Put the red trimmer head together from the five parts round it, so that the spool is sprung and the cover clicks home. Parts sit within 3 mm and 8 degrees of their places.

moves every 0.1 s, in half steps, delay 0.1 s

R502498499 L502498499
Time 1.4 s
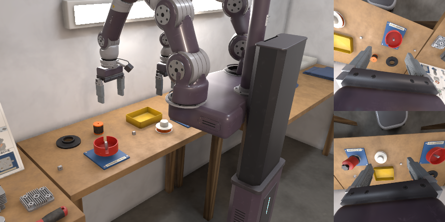C525 R507630576499600500440500420094e537510567 L452625540499600501439500421094e485513512

B503504500
B510513501
B520525503
B528535504
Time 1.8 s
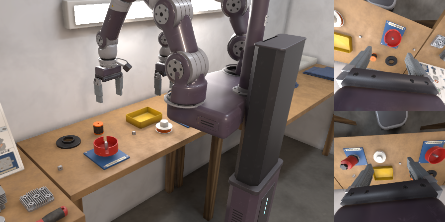C525 R499629574499600500440499420094e530510565 L444624538499600500439500420094e478513510

B533541505
B534543505
B531540505
B525532504
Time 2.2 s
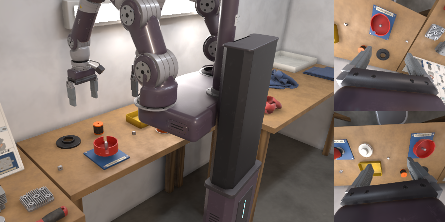C525 R473630566500600500441500419094e507510559 L419626530500600501441501419094e456513503

B517520502
B507508501
hold
hold
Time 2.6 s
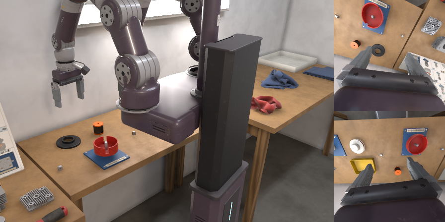C525 R470630565500600500442500419094e500510557 L416625528500600501441500419094e450512501

hold
hold
hold
hold
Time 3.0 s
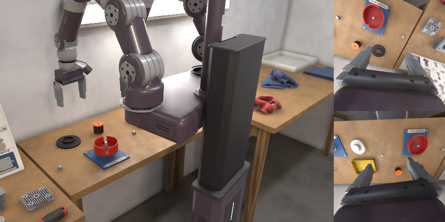C525 R470630565500600500442500419094e500510557 L416625528500600501441500419094e449513501

hold
hold
hold
R510498518 L512508511500494500460
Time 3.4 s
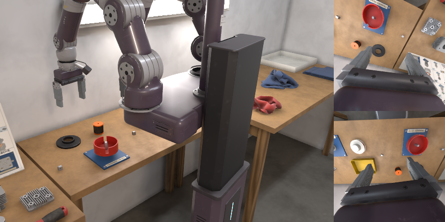C525 R471629565499600500442500419094e500510557 L416625528499600501441500419094e449513501

R518500541 L525520526500486500460
R533500570 L545534544500478500460
R545498590 L561544560500470500480
R551498603 L570550571500466500500
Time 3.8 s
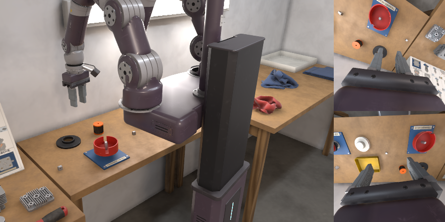C525 R476629579499600500442500419094e504510566 L424632538500600500455500411034e451517509

R552500608 L574556573500462500500
R552500608 L575558575501462502500
R550498609502500499500 L575558575501462502500
R550498609 L575558575502460499500
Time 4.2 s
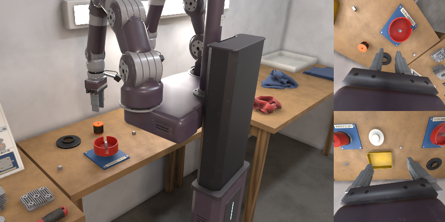C525 R487630603499600499442499419094e511511579 L440645554499600499481499402034e458527524

R553498609 L575558575502460499500
R553498609 L573558576503462501500
R550498609 L573558576503462501500
R549498607 L573558571502462499500
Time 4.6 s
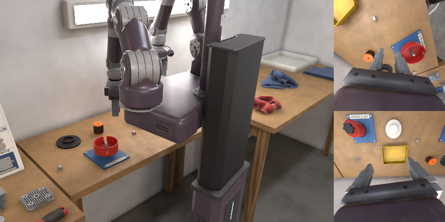C525 R498630627499600499442499419094e518515592 L456658571499600499511499401034e467541537

R548498603502500499500 L567558566502464499500
R543498592 L553556553504468499500
R536498577 L538554537504474499500
R526496555 L523544523503480501500
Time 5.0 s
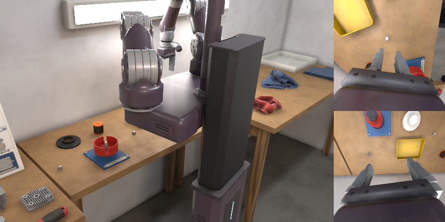C525 R508630647500600499442499419094e523522602 L468670583500600499534499406034e475556544

R518496536 L512530511502486499500
R510498518 L507514503
L502504499
hold
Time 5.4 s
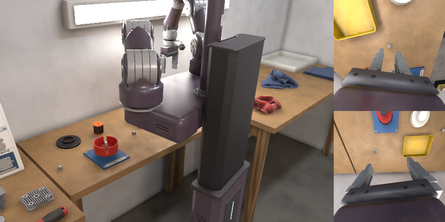C525 R510630652500600500442500419094e525524605 L470675585500600499540499408034e476561545

hold
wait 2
R499496496
R500494493 L501496494
hold
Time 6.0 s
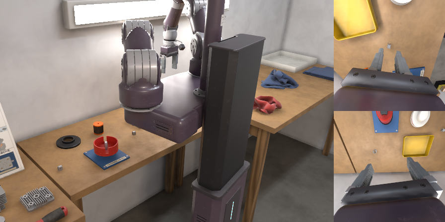C525 R510630652500600500442500419094e525523604 L470675585500600500540500408034e476561545

hold
hold
hold
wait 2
L500518500
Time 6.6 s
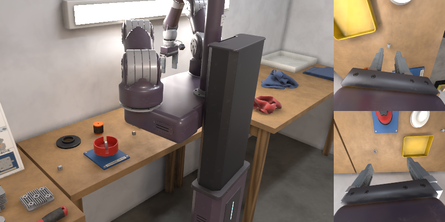C525 R510629652500600500442500419094e525523604 L470674585500600500540500408034e476560545

L501540502501498502500
L501550502
L500550500
L501544497
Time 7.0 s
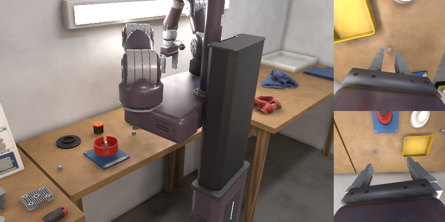C525 R510629652500600500442500419094e525523604 L470683586500600500540500409034e476571546

L501534497
L501518497
hold
hold
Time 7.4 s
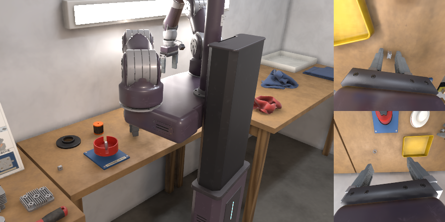C525 R510629652500600500442500419094e525523604 L470690586500600500540500409034e476575546

L499498498500500500466
hold
hold
hold
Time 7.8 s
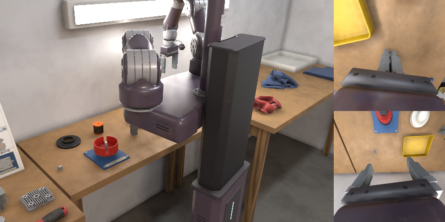C525 R510629652500600500442500419094e525523604 L470690586500600500540500409009e476575546

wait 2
R503514505500500500460 L501476497
R510534515500500500460 L501450497
R515560526501500502460 L500420500500504500500
R519578535501500502488 L499400496500506500500
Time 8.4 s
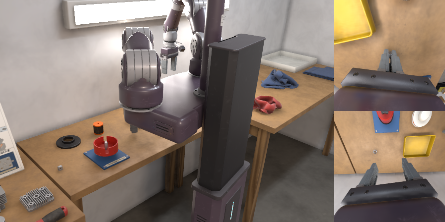C525 R511637655500600500442500419044e525530609 L470680586500600501539501408009e476566546

R523592540 L488406479500508500500
R524598542 L473426460497508499500
R524598542 L451460432497508499500
R522592543 L434486410497508499500
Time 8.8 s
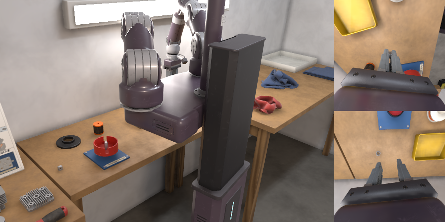C525 R516655664500600499442499419042e527550619 L466665580500600501535501406009e472549541

R520580537 L426498398499508498500
R519564531 L426502398500508500500
R514544524 L435504409498508501500
R511528517 L445502423498508501500
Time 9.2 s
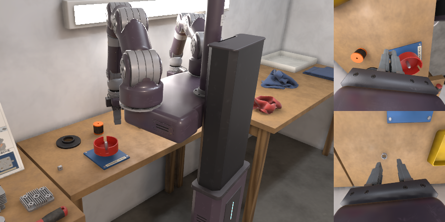C525 R520673673500600499442499419042e529568623 L448665557500600501528501404009e459544533

R506512508 L459500443
R503502501 L473502460498504501500
L487500477
L496498491
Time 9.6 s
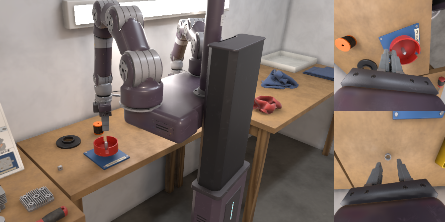C525 R521675674500600500442499419042e530570623 L442666549500600500525500403009e454543529

R501498497
hold
hold
hold
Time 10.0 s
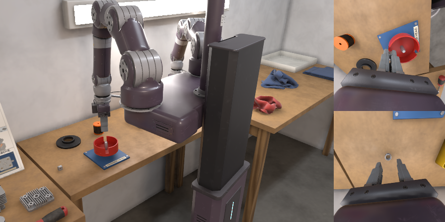C525 R521675674500600500442500419042e530570623 L442666549500600500525500403009e454543529

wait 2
L501514497
L501526497502498499500
L501526497
L499520498
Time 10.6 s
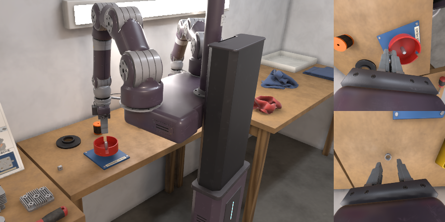C525 R521675674500600500442500419042e530570623 L442670549500600500526500403009e452547530

L501518497
L501516497
L501510497
hold
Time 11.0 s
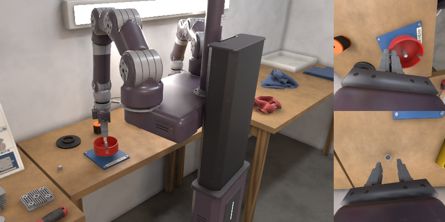C525 R521675674500600500442500419042e530570623 L442674549500600500526500403009e452550531

hold
hold
R503518498 L499508498
R504540499 L499516498
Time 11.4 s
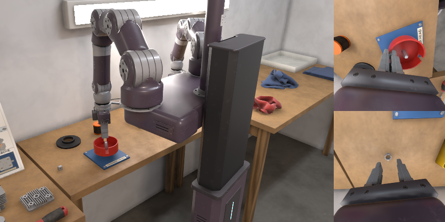C525 R521676674500600500442500419042e530572624 L442674549500600500526500403009e452551531

R504550499 L499518498
R503548501502500499500 L499516498
R502544499 L497512499
R501534497 L498506501
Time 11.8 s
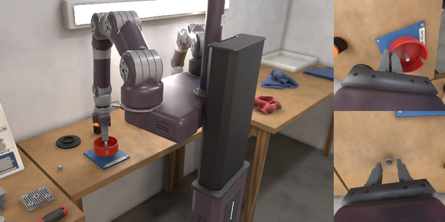C525 R522686674500600500442500419042e530584623 L442678549500600500526500403009e451554532

R501518497 L498502501
hold
hold
R501496497500500500475 L498500501500502500511
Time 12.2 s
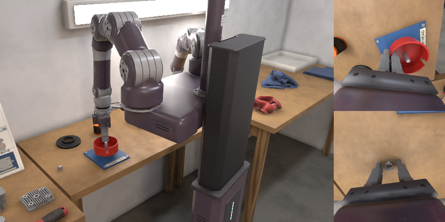C525 R522690674500600500442500419042e530587622 L442678549500600500526500404009e451554532

hold
hold
R501498497
hold
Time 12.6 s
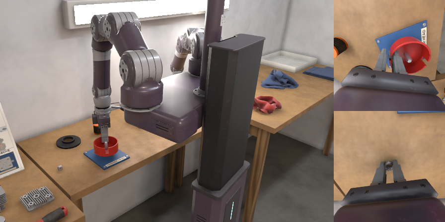C525 R522690675500600500442500419022e530587622 L441679549500600500525500403020e451555532

hold
hold
hold
R501474497 L501478497
R501448497 L501454497
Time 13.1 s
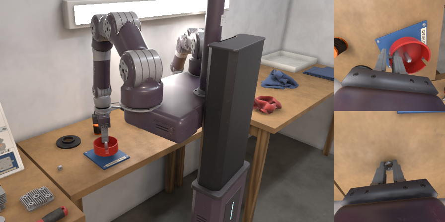C525 R522690674500600500442500419022e530585623 L442678549500600500525500403020e452553532

R501418497 L501434497503504501500
R500398493 L498428494500508500500
R490402478 L488442479500514500500
R478422457 L476464461500520500500
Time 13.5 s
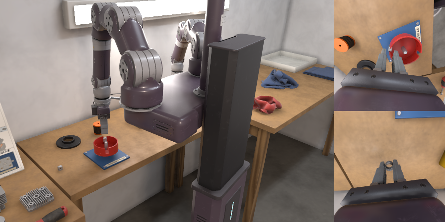C525 R521670673500600501442501419022e529564623 L441663548500600501520501402020e453541527

R460454428 L457482437499526498500
R448478402 L442492416499532498500
R441492388 L435498404500534500500
R438498385 L433496398500536500500
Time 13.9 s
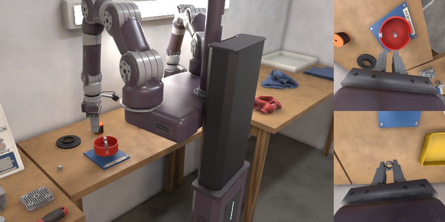C525 R510664655500600501442501419022e522549616 L429661531500600501497501400020e443537516

R440500384 L435496397500536500500
R440500384 L435496401500534500500
R440500384 L443496413498532501500
R439500382500500500500 L452498426498526501500
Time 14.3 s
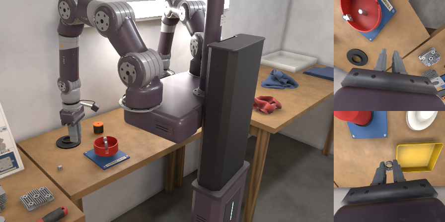C525 R497664630500600501442501419022e510543606 L415660511501600501472501404020e432536501

R438500385 L464498444498518501500
R438500385e430488444 L475498464498512501500e492502481
R441500385 L488498482
R439502386 L498500494500502500500
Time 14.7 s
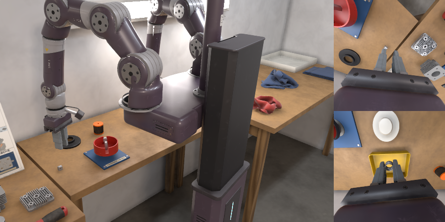C525 R483664605500600501442501419022e495539593 L409660502500600500462500407020e429536494

R439502386
R440500384 L502498499
R440500384
R438502385
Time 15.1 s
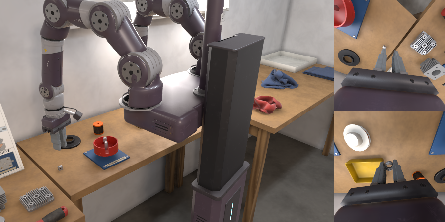C525 R472665584500600501442501419022e483539574 L409660502501600500462501407020e429537494

R438502385
R439502386
R439500386
R442500390
